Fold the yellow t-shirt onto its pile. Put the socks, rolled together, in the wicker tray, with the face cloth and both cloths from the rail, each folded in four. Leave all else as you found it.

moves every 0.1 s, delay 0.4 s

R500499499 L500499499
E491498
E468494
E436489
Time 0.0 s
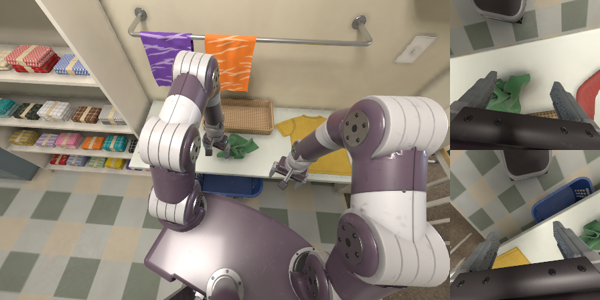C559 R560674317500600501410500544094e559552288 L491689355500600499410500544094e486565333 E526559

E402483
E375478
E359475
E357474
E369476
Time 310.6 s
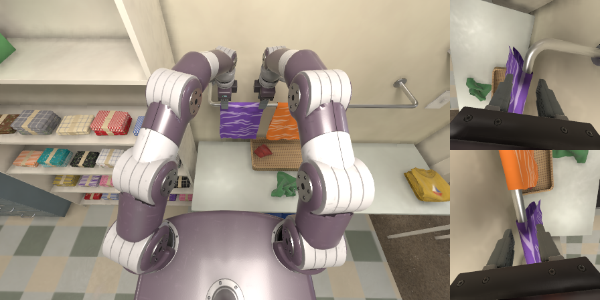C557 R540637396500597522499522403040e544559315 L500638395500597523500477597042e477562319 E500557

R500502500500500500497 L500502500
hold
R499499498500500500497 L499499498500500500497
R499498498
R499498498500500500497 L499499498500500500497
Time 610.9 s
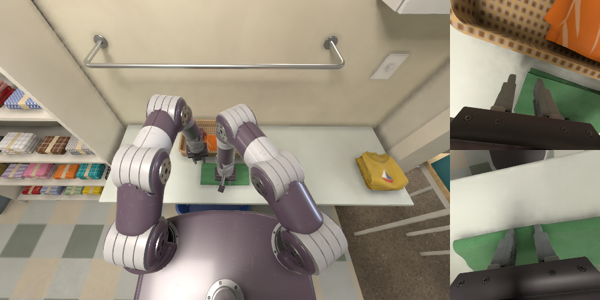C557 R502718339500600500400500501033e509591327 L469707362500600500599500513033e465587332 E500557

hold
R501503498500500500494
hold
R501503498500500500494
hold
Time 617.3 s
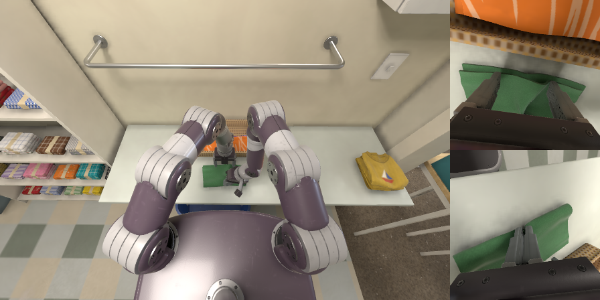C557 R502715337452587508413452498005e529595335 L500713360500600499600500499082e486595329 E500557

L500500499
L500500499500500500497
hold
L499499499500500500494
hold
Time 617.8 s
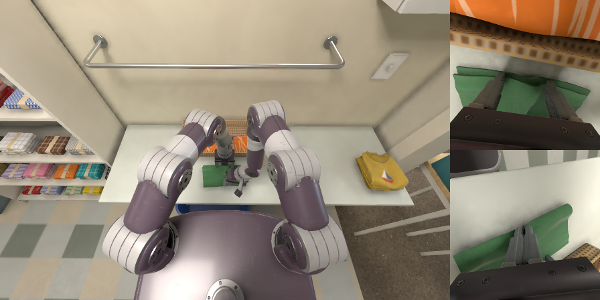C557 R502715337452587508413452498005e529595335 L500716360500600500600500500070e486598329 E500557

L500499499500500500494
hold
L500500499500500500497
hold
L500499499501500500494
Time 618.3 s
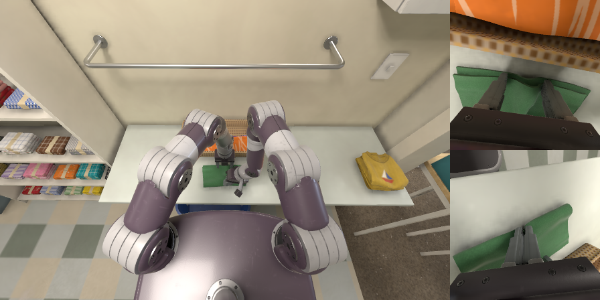C557 R502715337452587508413452498005e529595335 L500716360500600500600500500061e486598329 E500557

L500499499
L499500499500500500494
L499502499
L500503500500500499495
L500504499
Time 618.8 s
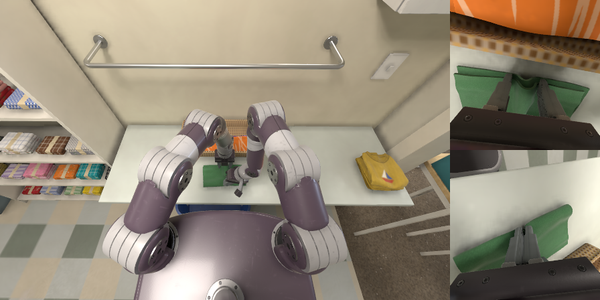C557 R502715337452587508413452498005e529595335 L500717360499600500600501500046e486598329 E500557

L500504499
hold
L500503499
L500503499500500500494
hold
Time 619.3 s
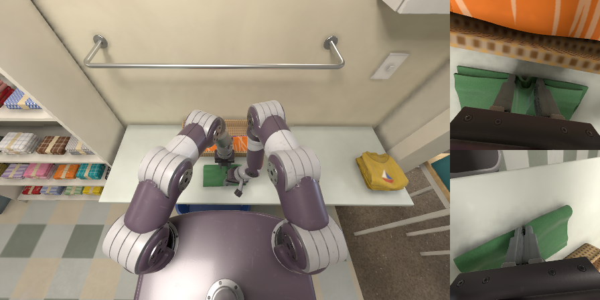C557 R502715337452587508413452498005e529595335 L500718361500600500600500499035e486599329 E500557

hold
hold
L499503499500500500494
hold
hold
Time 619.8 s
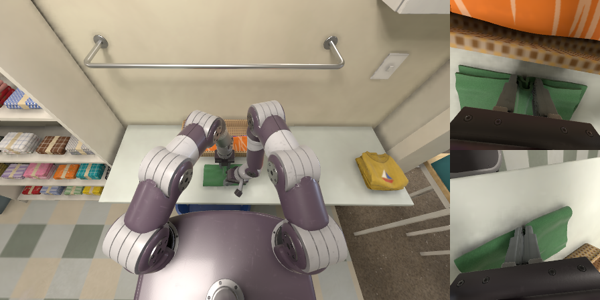C557 R502715338452587508413452498005e529595335 L500718361500600500600500499029e486600330 E500557

hold
L500503499500500500494
hold
hold
hold
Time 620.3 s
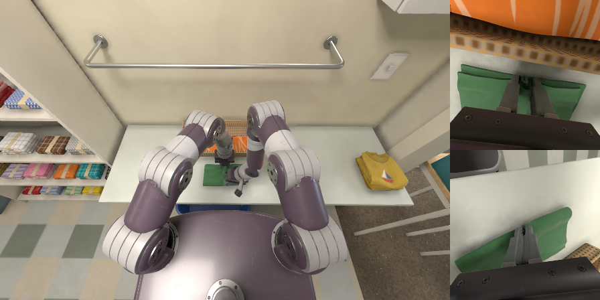C557 R502715338452587508413452498005e529595335 L500718361500600500600500499023e486600330 E500557

L499503498501499500494
hold
L500503498500500500500
hold
L499503499500500500496
L499503499500500500504
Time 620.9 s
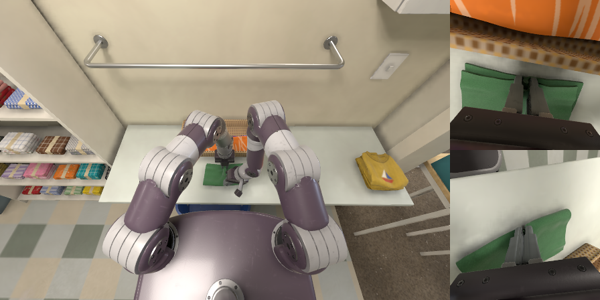C557 R502715338452587508413452498005e529595335 L500718361500600500600500500013e486600330 E500557

L499503498500500500504
hold
L499503498500500501504
hold
hold
hold
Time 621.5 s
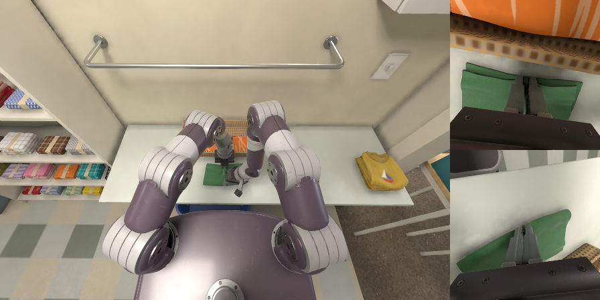C557 R502715338452587508413452498005e529595335 L500718361500600500600500500011e486600330 E500557

hold
L500501498
L500499498
L499497499
L499493499
L500490498
L500490499
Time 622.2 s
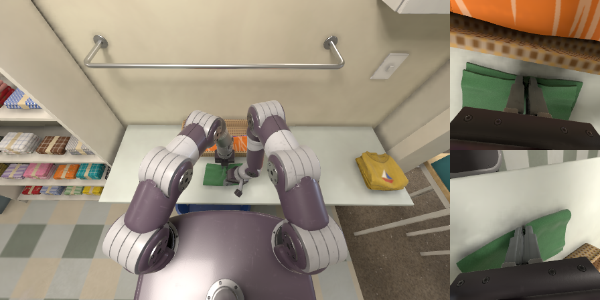C557 R502715338452587508413452498005e529595335 L500718361500600500600500500011e486599329 E500557

L500491499
L499493499
hold
hold
hold
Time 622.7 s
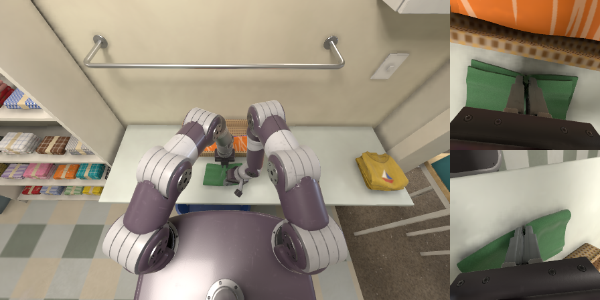C557 R502715337452587508413452498005e529595335 L500714360500600500600500500011e486596329 E500557

R500491499502499500500 L500492500500498500500
R500482499503497500500 L499485500500496500500
R501478498503496499500 L499481500500495500500
R501479499503496499500 L499481499500495500500
R500480500504496499500 L499482500500495500500
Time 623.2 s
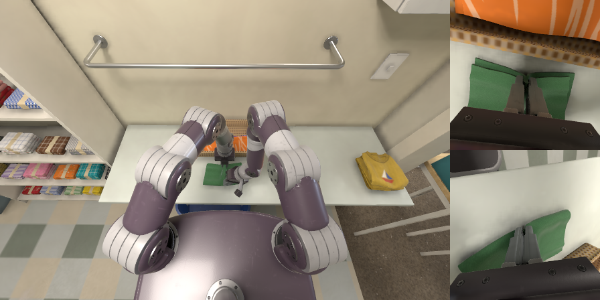C557 R502715338452587508413451498005e529595335 L500713360499600500600501500011e486595328 E500557

R500480500504496499500 L498482500500495500500
R502480500505494498500 L497481500500492500500
R503480500507491497500 L496480499500490499500
R504480500508490496500 L495480499501489499500
R504480501508490496500 L495480499501488499500
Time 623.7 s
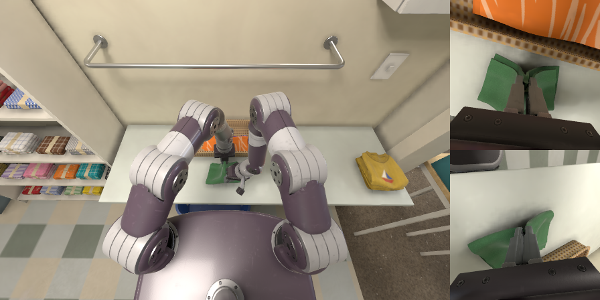C557 R502705338452587511412453490005e530585332 L500704361500600500600500508011e485588327 E500557

R504481501508490496500 L495481499502488499500
R504483502508490495500 L495483499502488499500
R505485503509489494500 L495484499502486499500
R505486504510487493500 L495485500502483498500
R506487505511486492500 L494486499503483498500
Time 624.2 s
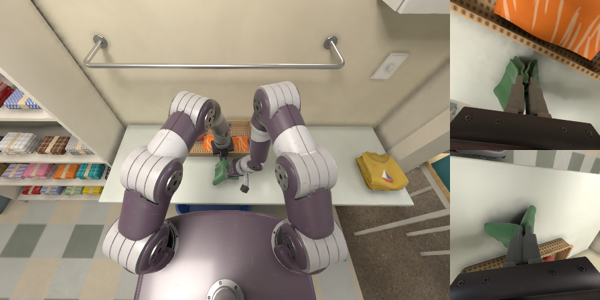C557 R504694339455588515413461472005e531573327 L498694361501600501597499525011e482579324 E500557

R506488506510485492500 L494488499504483497500
R506489506510485492500 L495490498504483497500
R505491507510486491500 L495491498504483496500
R505493507509487491500 L495493499504483496500
R505495507508487491500 L495494499505484496500
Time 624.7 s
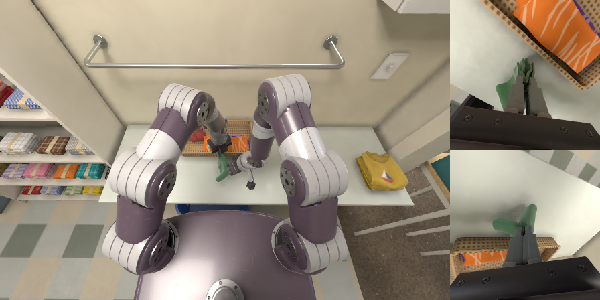C557 R507686341462590521418477447005e531565321 L495686361503600507586494550011e479571321 E500557

R505496508508487490500 L496496498505485495500
R505496508508486490500 L497496498505485495500
R504497508507486490500 L496497498505485495500
R503498509507487491500 L497498498505485494500
R503498509507487491500 L497498497504485494500
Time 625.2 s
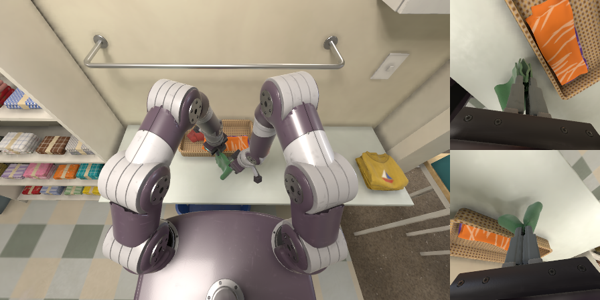C557 R510682345470591527433500426005e531561316 L492682361506599516566484573010e476566317 E500557

R503498510506486491500 L497499497503485494500
R503500510505486491500 L498500498503485494500e500498502
R502500510505486491500e499505496 L498500498503485494500e501499504
R501500511506486491500 L498501498503485493500
R501501510505486492500 L499501497502485493500
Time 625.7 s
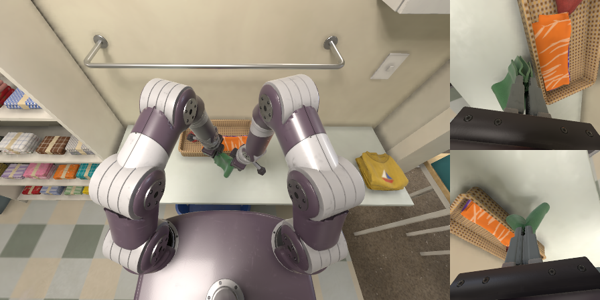C557 R512681350478592533455520413005e530561314 L491681360510596527541471586010e474564315 E500557

R501500511505486492500 L499500497502485493504
R501502510504487492500 L499502497502486493500
R500501506502492495500 L500501499501491495500
L500500499500497498504
R500499500501499500500
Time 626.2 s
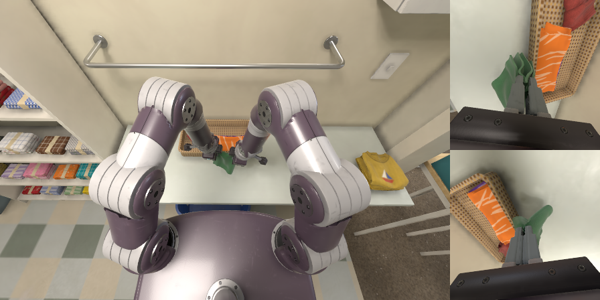C557 R513681356484592536482534407005e530563312 L490681360513593535512464592010e474563315 E500557

hold
hold
hold
hold
hold
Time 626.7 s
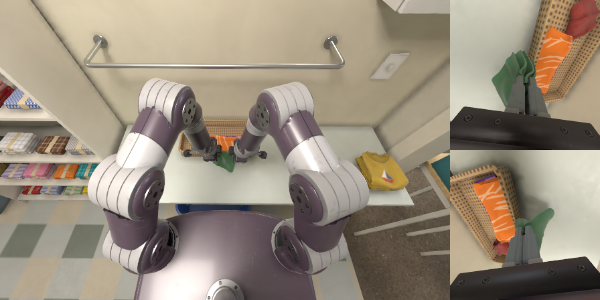C557 R513682359486592538496538407005e530564313 L490682359514592538498462593009e474564315 E500557

hold
hold
hold
hold
hold
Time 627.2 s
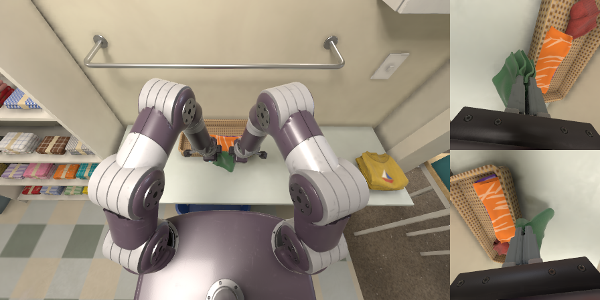C557 R513682359486591538496538408005e530564313 L490682359514592538498462593009e474564315 E500557

hold
hold
R501503494499498498500 L500503494500501501500
R501507489498497498500 L500507490499502501500
R500509489498498499500 L500509490498501501500
R500509492498499499500 L500509492
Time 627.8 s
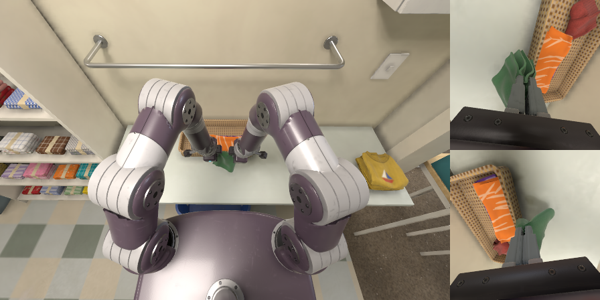C557 R513682359486591538496538408005e530564313 L489682359514592538498462593009e474564315 E500557

R500511496 L500511496499500500500
R500512499 L500512499
R500510501 L500510501
R501508501 L500508501
R500505504501500500500 L500505504
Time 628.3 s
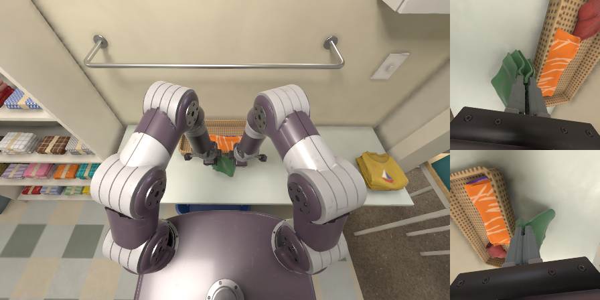C557 R513686355487593535500535406005e529566314 L489687356513593536500464593009e475566316 E500557

R500503508 L499503508
R500501514501500500500 L500500513501499500500
R500500518502500500500 L500500518502499500500
R501500521503500500500 L500500521503500500500
R501500523503500500500 L500499523503500500500
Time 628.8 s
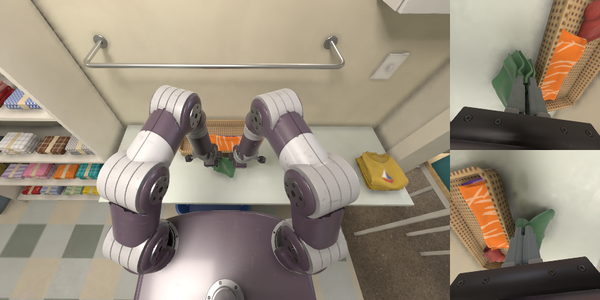C557 R513691357487593535500535406005e528571317 L489692357513593535500465593009e476571319 E500557

R500500523503500499500 L500500523503500500500
R500500522503500499500 L500500522503499500500
R500501521503500500500 L500500521503499500500
R500501521503500500500 L500501520503500500500
R500502521503500500500 L500501521503500500500
